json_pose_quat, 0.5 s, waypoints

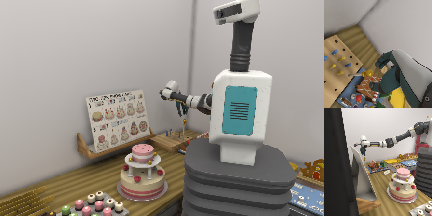R 278 -772 248, -24 8 -97, -34 -94 0, 46, tips 15 16 125, 23 78 126, 6 78 125, -10 40 66, -21 39 60. Base. Camera 69 837 691, 21 -95 -25, -97 -23 4
{"arm": {"position": [0.278, -0.772, 0.248], "rotation": [0.020, -0.977, 0.172, 0.124], "gripper": 0.046, "thumb": [0.015, 0.016, 0.125], "index": [0.023, 0.078, 0.126], "middle": [0.006, 0.078, 0.125], "ring": [-0.010, 0.040, 0.066], "little": [-0.021, 0.039, 0.060]}, "base": [0.000, 0.000, 0.000]}

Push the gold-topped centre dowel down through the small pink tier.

{"arm": {"position": [0.270, -0.780, 0.224], "rotation": [0.006, -0.971, 0.207, 0.117], "gripper": 0.047}}
